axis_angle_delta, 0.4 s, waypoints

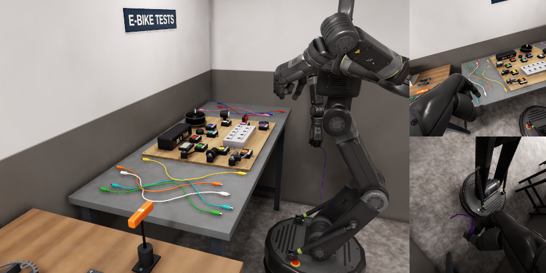R 54 -409 666, 17 -42 -89, -25 85 -46, 0, tips 41 40 122, 21 50 122, 6 44 73, -10 40 65, -21 39 59. L 123 620 1210, 4 -42 -91, -100 -9 0, 10, tips 15 -29 125, 15 -64 126, 6 -44 74, -10 -40 66, -21 -39 60. Base. Camera 21 1519 1421, 35 -87 -35, -93 -36 -2

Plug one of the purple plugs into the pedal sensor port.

right position: 1.9 -0.1 13.5; rotation: -0.04 0.16 -0.99 27.1; thumb: -0.9 0.6 -0.1; index: 0.0 -0.4 -0.2; middle: 0.0 0.0 0.0; ring: 0.0 0.0 -0.1; little: 0.0 0.0 0.0
left position: 0.1 0.0 -0.1; gripper: 1.0; thumb: 0.0 0.0 0.0; index: -0.1 0.0 0.0; middle: 0.0 0.0 0.0; little: 0.1 0.0 0.0
base: 0.0 0.0 0.0
